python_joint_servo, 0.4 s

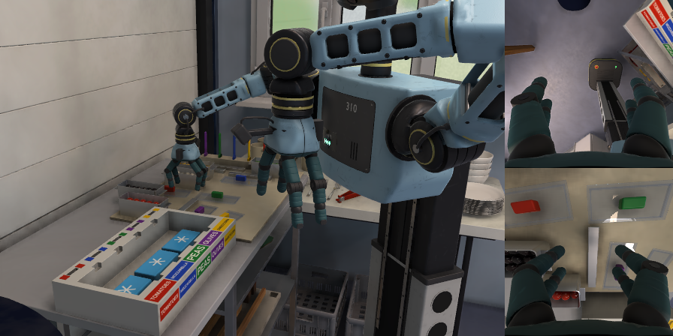R joints 75 103 -97 96 -89 69 33, 314 -573 89, 0 0 -100, -77 64 0, 69, tips 18 -41 131, 19 44 131, -19 44 131, -19 -44 131. L joints -11 131 33 127 -48 79 -42, 347 220 338, 0 0 -100, 0 -100 0, 112, tips 19 66 131, 19 -66 131, -19 -66 131, -19 66 131. Torso joints 787. Base. Camera 654 838 619, -35 -88 -32, -93 37 1
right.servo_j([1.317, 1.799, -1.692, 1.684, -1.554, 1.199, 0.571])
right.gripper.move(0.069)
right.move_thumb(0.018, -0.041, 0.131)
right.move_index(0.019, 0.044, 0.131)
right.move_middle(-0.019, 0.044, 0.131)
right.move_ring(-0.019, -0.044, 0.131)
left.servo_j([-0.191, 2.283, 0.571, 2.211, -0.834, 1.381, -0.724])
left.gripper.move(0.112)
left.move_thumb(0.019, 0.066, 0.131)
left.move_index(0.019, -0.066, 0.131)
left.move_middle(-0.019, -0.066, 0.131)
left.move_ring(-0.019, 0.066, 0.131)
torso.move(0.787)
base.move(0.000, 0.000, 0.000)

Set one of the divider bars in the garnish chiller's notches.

right.servo_j([1.292, 1.752, -1.711, 1.715, -1.587, 1.150, 0.664])
right.gripper.move(0.035)
right.move_thumb(0.019, -0.022, 0.131)
right.move_index(0.019, 0.026, 0.131)
right.move_middle(-0.019, 0.026, 0.131)
right.move_ring(-0.019, -0.026, 0.131)
